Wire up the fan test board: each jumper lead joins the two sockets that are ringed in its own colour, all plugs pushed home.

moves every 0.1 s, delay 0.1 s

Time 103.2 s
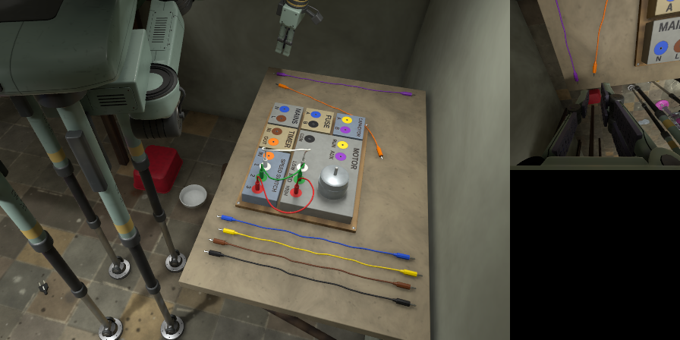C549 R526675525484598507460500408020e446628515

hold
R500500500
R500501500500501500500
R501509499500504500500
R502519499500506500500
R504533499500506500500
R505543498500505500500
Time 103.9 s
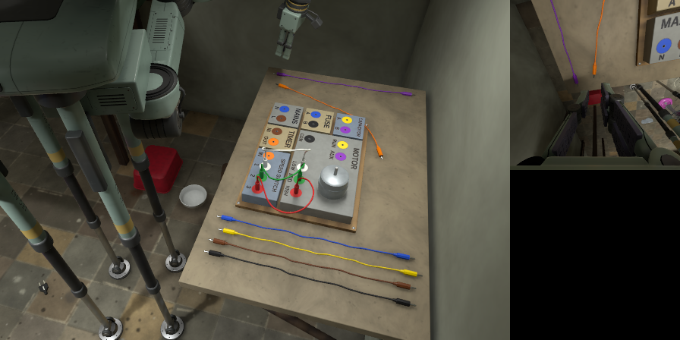C549 R526679524484598508455500411020e446630516

R505546497500504500500
R505542497
R504532498
R502521499
R501511500
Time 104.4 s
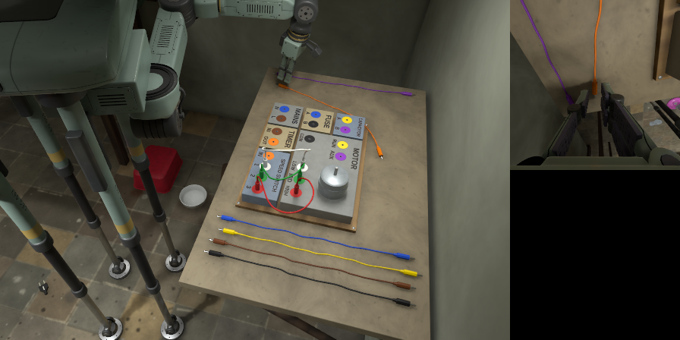C549 R529701523484598509450500413020e448640520

hold
R500500500
hold
R500501500
R500505500499501500500
R500510499
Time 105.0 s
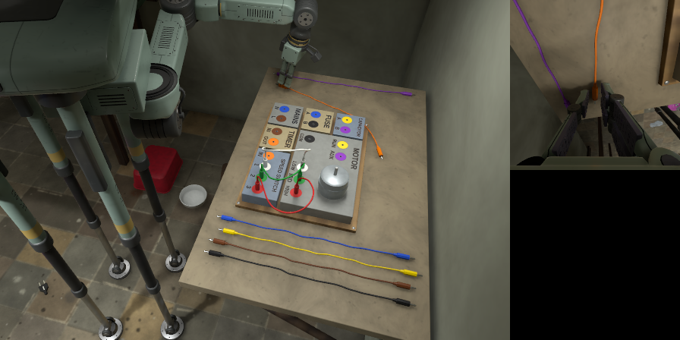C549 R529704523485598509450500413020e448642520

R500512500
R500512500500500499500
R500509500
R499504500500500500480
R500501500
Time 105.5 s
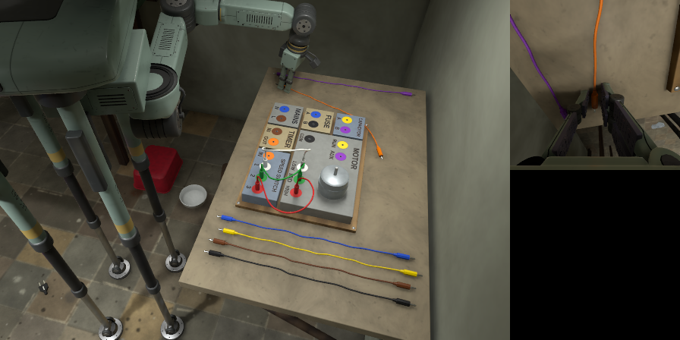C549 R529709523486599508449500414020e447645521

R500501500
hold
hold
hold
R500499500
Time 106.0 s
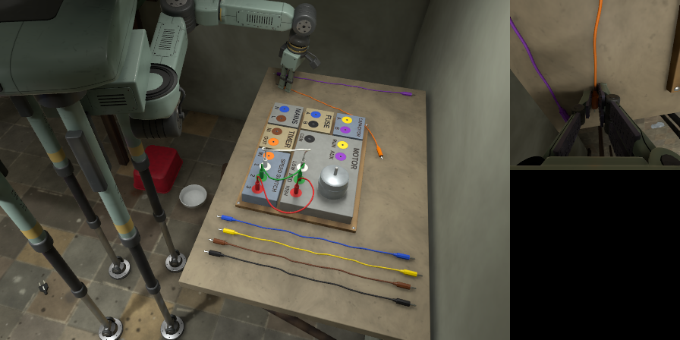C549 R529710523485599508449500414011e448645521

R500490500
R501479499498502500500
R503468497491507501500
R505462493483512502500
R510461485478515502500e520488495
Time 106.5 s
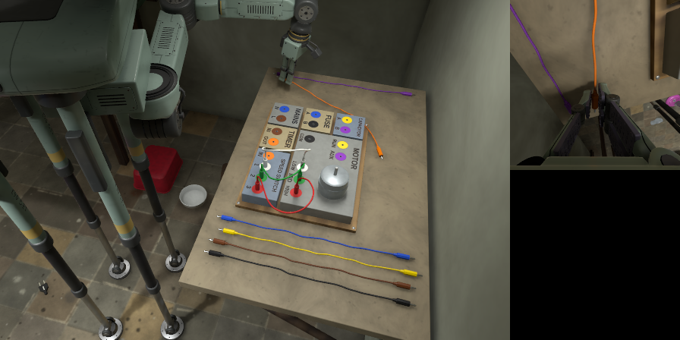C549 R530699522485599500443492418010e448642520

R516461476477517502500e527488493
R519463469477516501500e531490492
R521465465477515500500e533492491
R523465463478514498500e533498491
R523464461479514497500e534503491
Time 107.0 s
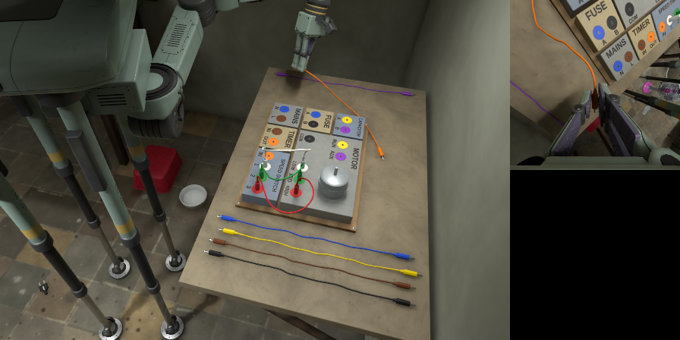C549 R539679507478591465424462448010e462637516

R523465461479513497500e532495487
R522466462479512496500e529484483
R522465460479510495500e525481481
R519467459480509494500e521485484
R510472454479509492500e509497495
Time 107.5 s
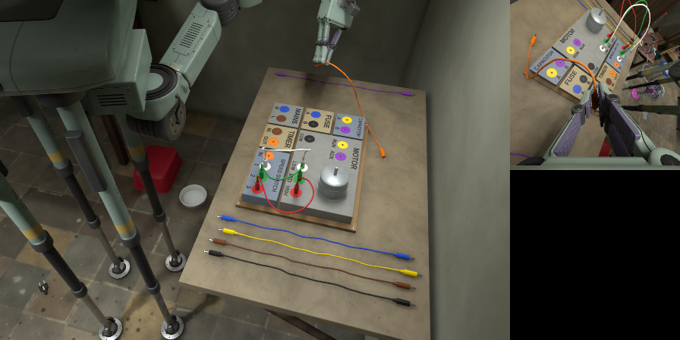C549 R551659486474574438412455484010e478632509

R498481451480508492500e494509507
R482495451480507491500e476516518
R468508456481506490500
R458518462482506490500
R454523465483505490500
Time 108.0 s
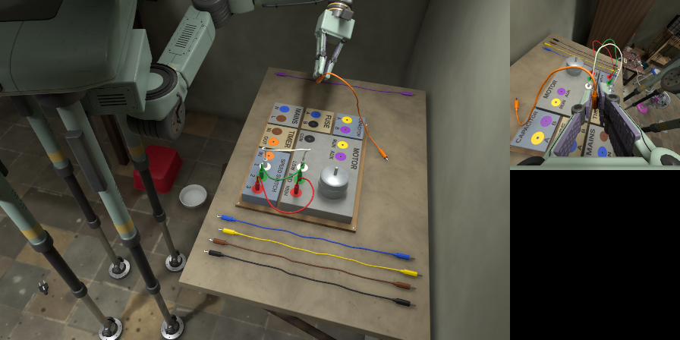C549 R543655461474553419405470511010e472636513

R454526467483505490500e456542520
R453528467483505490500e459545515
R457534470483504491500e461551511
R462541473484503492500
R472543480488502494500
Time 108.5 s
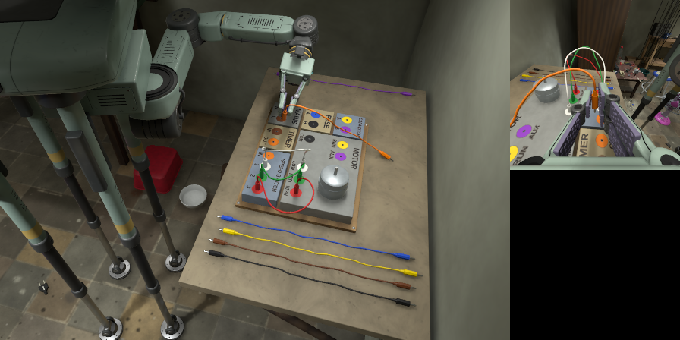C549 R520671443474530408403493525010e450659523

R480542486493502496500
R488534492e490522498
R493524496e493509499
R497513498501500499500
hold
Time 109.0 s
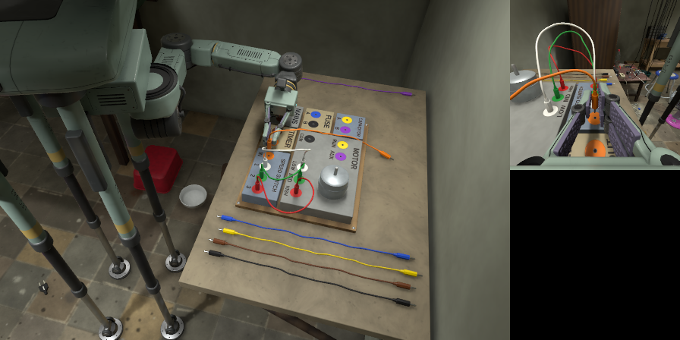C549 R512689438473522406404500527010e442677522

hold
hold
hold
hold
hold
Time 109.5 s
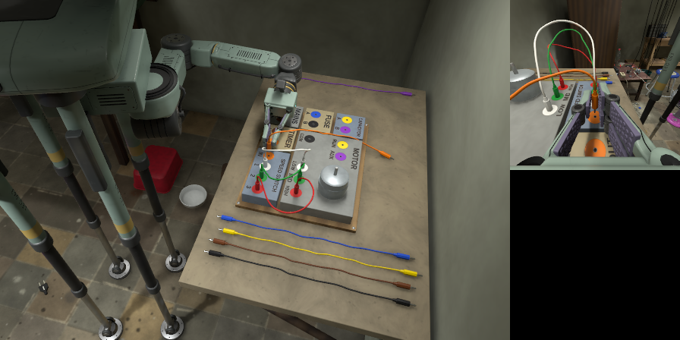C549 R512689438474523406404500527010e442678522

hold
R500504501500500501500
R500507501
R500507501499500501500
R500506501
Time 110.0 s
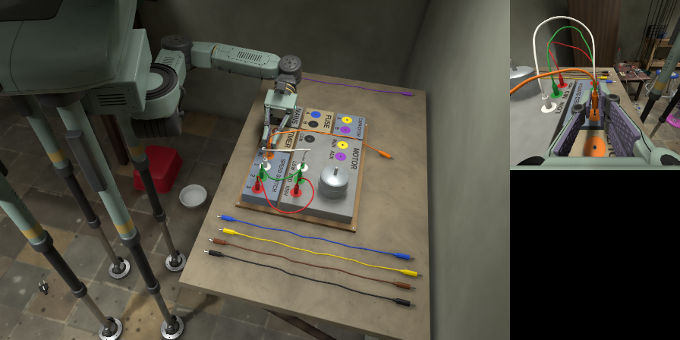C549 R512691438473522406404499527010e442678522

R500505501
R500504500
R500506501
R500507501
R500508501
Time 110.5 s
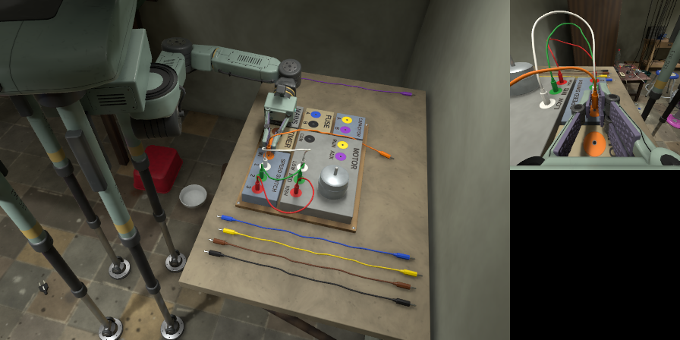C549 R512694438473521406404499527010e441681522

R500509500
R500510500
R501510500
R501508500
hold
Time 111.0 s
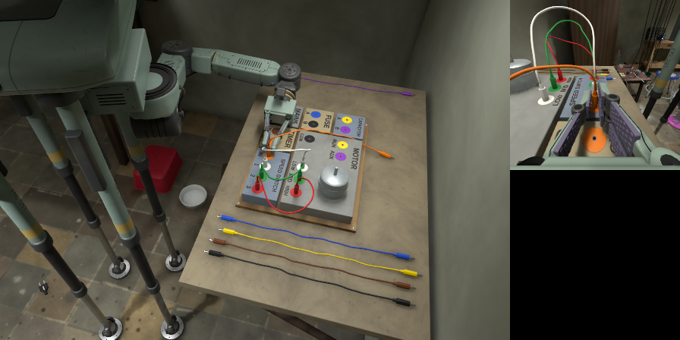C549 R512696438473519406404499527010e441683521

R500504500
R500500500
hold
hold
R500499501e500494501
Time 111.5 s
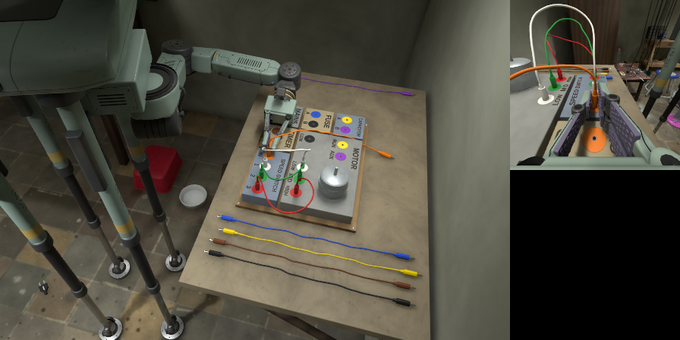C549 R512696438473521406404499527010e441682521

R500499501501500500510
R500499500500500500509
R500499500
hold
R501499501
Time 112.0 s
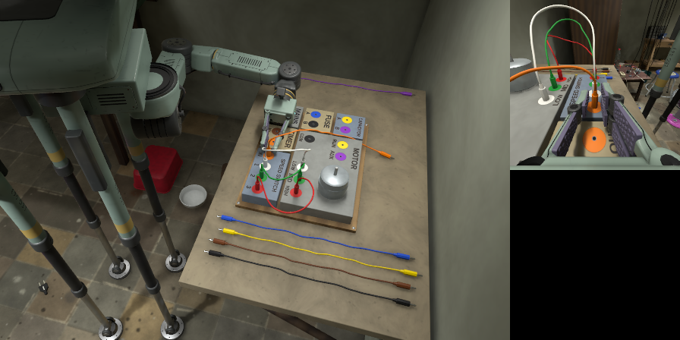C549 R512696438473521406404499527020e441681522

R502493507
R504485513501500499500
R506471513503500495500
R508459510505501490500e507475503
R511450505507503485500e513465503
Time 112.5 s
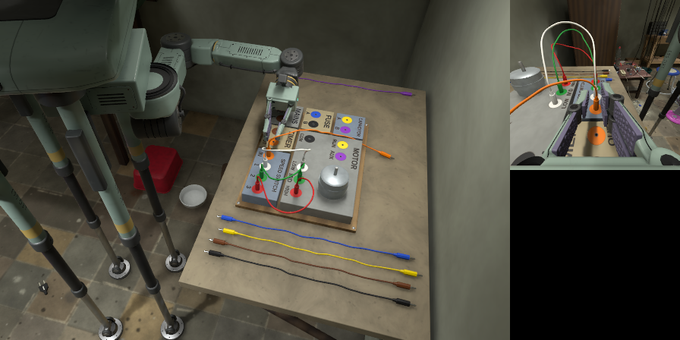C549 R514686443474526407404503527020e442677522

R515447502509505482500e520462502
R525450500511506481500e531460498
R535458500511506481500e540463494
R545470500511508480500e546468490
R550483501512509481500e550472485
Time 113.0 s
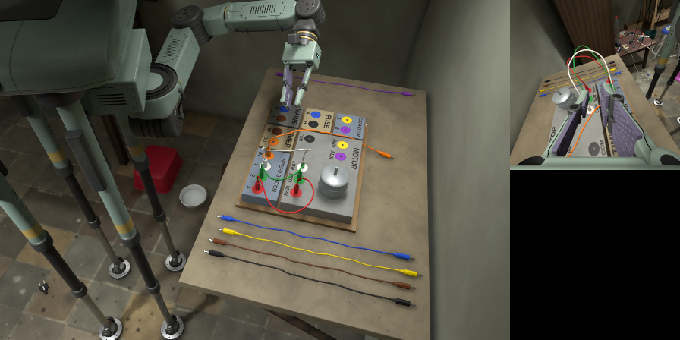C549 R527661445478551417413529540020e455656522

R554492501512509482500e549477482
R556497500512510482500e549480478
R555500500512511482500e547482475
R555501501513512482500e547482471
R554501501513513483500e544483468
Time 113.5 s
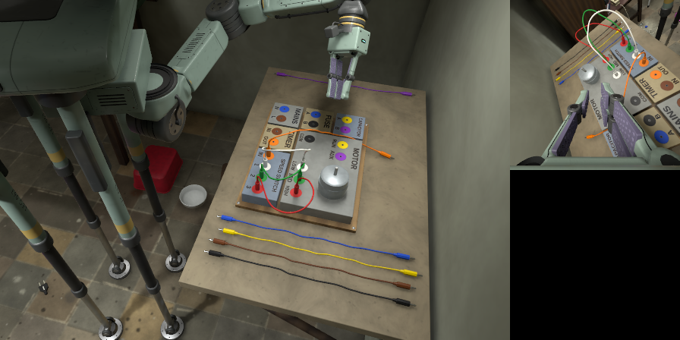C549 R556657445485574435436543564020e482644511

R555502501514515483500e542483464
R553508501515516483500e539486463
R549515501515517484500e533491465
R542526501515518485500
R534537500515519485500
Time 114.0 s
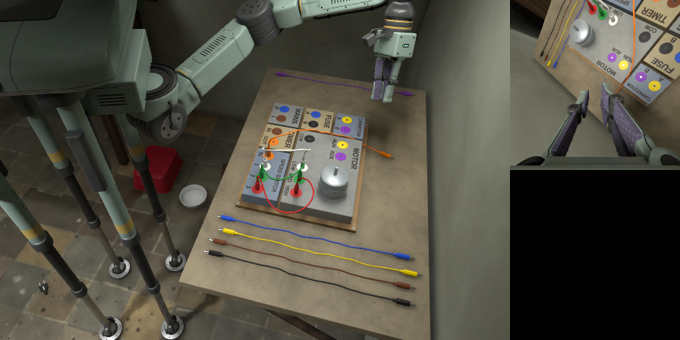C549 R586662445494592462477536591020e507636489

R522546500515520486500
R511551500516521487500
R504553499516522489500
R501552499515522490500
R500547499512518493500
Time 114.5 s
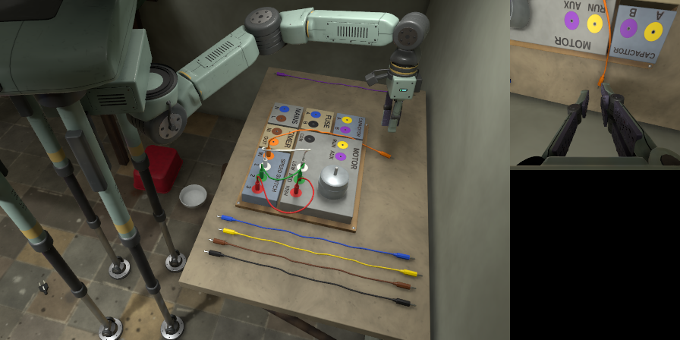C549 R592685444505599487517512598020e509641489

R499540499509513495500
R499531500505506497500
R500521501
R500512501500500500500
hold
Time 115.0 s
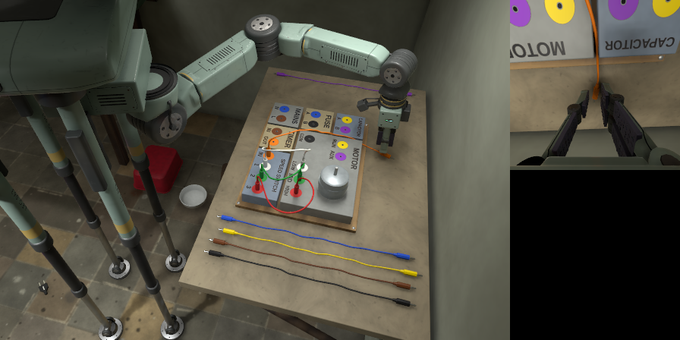C549 R592703444510599497532500595020e508648492

hold
hold
R500506501500507499500
R501512503499513498500
R501513503499509498500
R500511501500503499500
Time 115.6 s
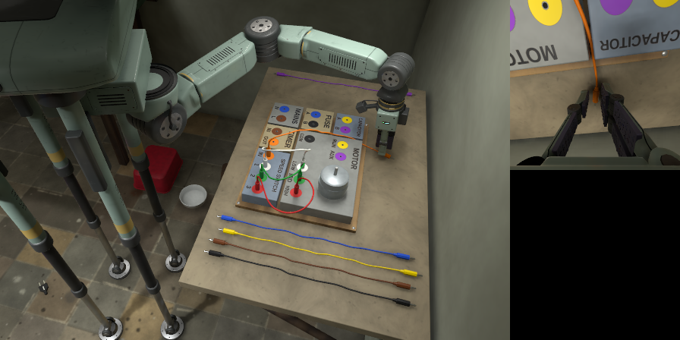C549 R592706445511599495542500591020e507650493

R500508500
R500505500500500500480
hold
hold
R500500500
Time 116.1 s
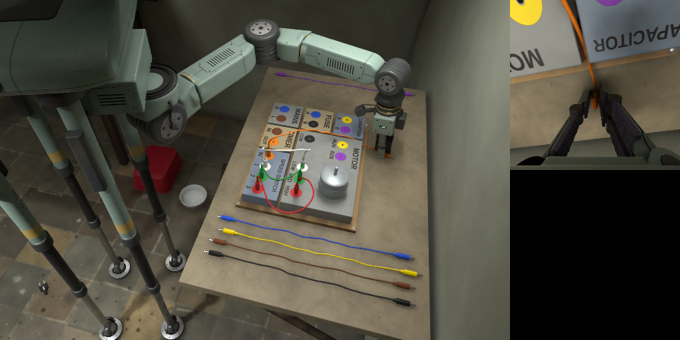C549 R592709445512599494544500590012e507652494

hold
hold
R499499500
R497491501
R495480503499499500500
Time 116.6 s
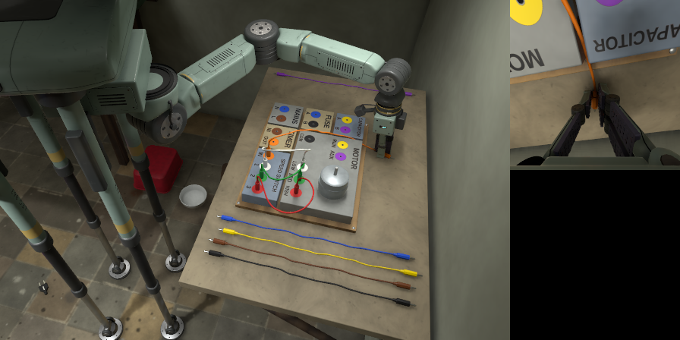C549 R592709445512599494544500590010e507652494

R491468505494493503500
R488460507489487506500
R483456510486483508500
R478454513485481509500
R471457516485481511500
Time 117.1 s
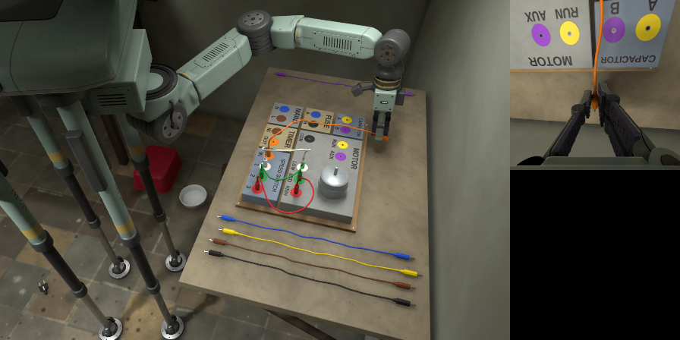C549 R587692448507598482528515595010e502647498

R466463519485481512500
R460471521485481513500e467497523
R455479523486482515500e462501524
R453488524486483516500e462506523
R452494525486483517500
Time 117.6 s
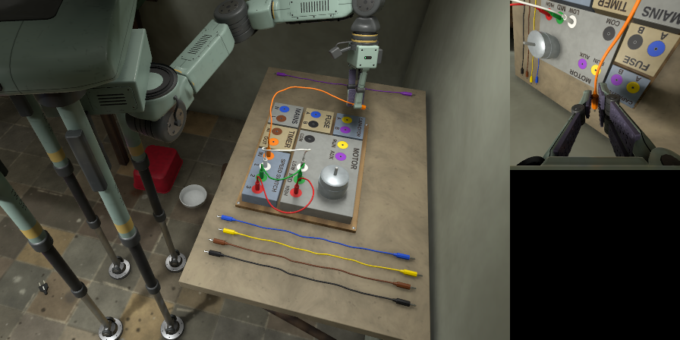C549 R567673458497590457488542590010e486644509

R451498525487483517500
R449499525487484518500
R449500525488485519500e455512515
R451500524488486520500e457509511
R450500524488487521500e457508508
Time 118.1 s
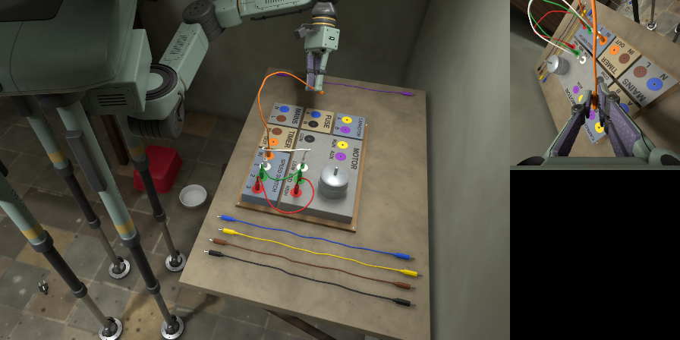C549 R541671472488575435448551568010e462651520

R449501521489488522500e458510506
R450502510490489522500e456507503
R453504495490490523500e460507501
R469506474489490524500e474507500
R488508456489491524500e491504500
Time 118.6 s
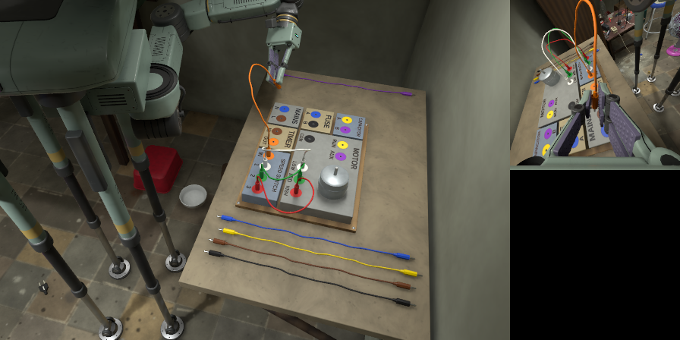C549 R514672479480554418417535543010e438655523

R503513450491493524500e506506501
R510519451491493523500e516508501
R511526461493495517500
R508531473496497510500
R504530484
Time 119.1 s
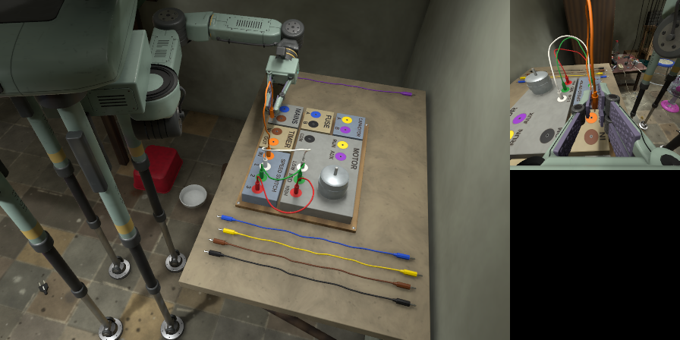C549 R514680456474530408404504528010e440659523

R502523492500499501500
R501512496
hold
hold
hold
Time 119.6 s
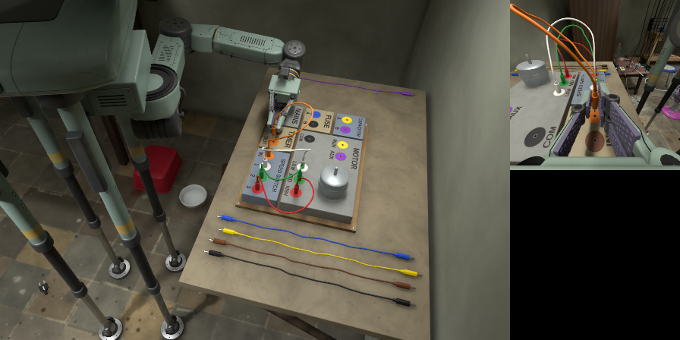C549 R515689451474528407404500527010e442665523

hold
hold
hold
hold
hold
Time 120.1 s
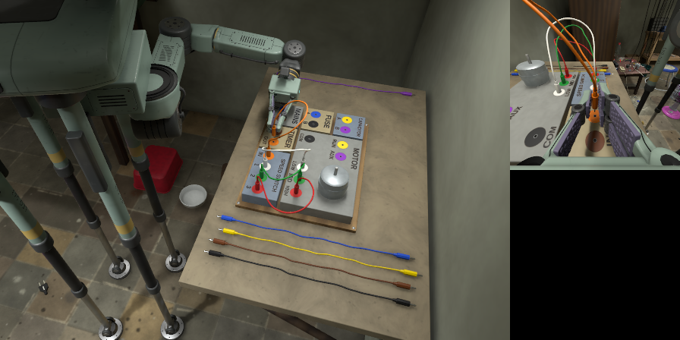C549 R515689451474528407404500527010e442665523

R500504500502500501500
R500508500503500502500
R501508500502500502500e503496500
R501507500
R500505500
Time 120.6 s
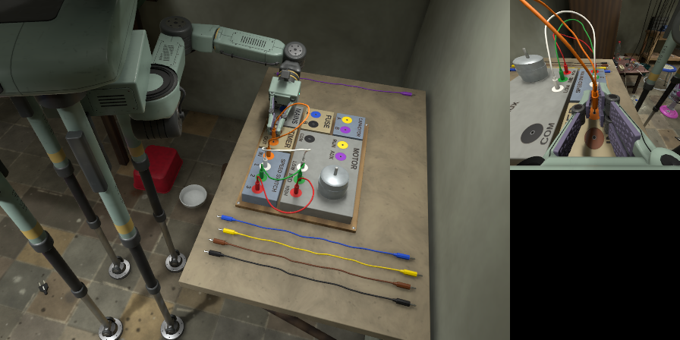C549 R515692451474529408404498527010e443664523

R500505500
R500506500
R500507500
R500508500
R500509500
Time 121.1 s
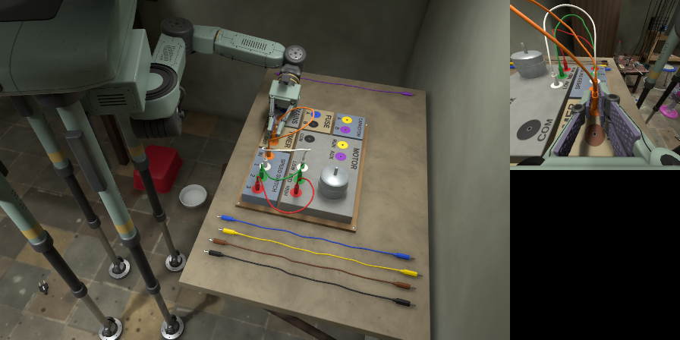C549 R515694451474529408404497527010e443666523

R500511500
R500510500
R500509500
R500508500
R500504500
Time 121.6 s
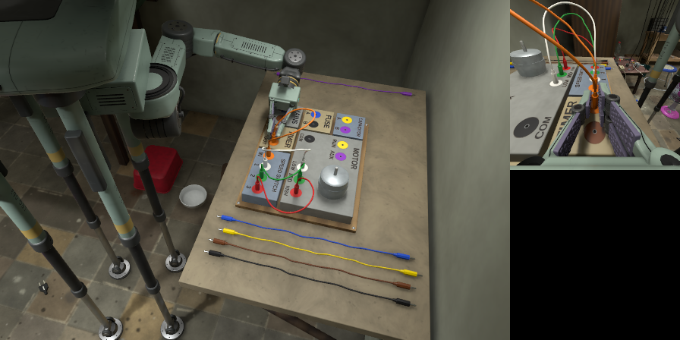C549 R515696451474528408404498527011e443668523

R500501500
hold
hold
R500500500
R500499501501500500510
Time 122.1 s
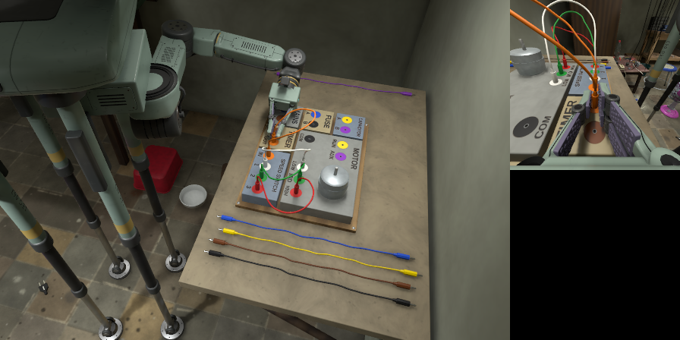C549 R515696451474529408404498527010e443667523

R500499501501500500509
R500499500
hold
hold
Re500511499
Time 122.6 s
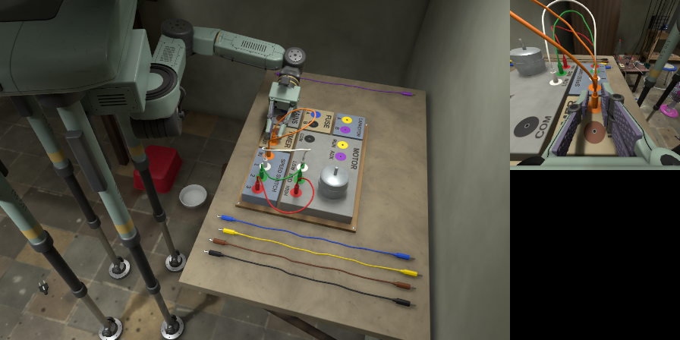C549 R515696451474530408404497527020e443667523

Re498522499
Re498528498
Re499533496
Re500530495
R501495505
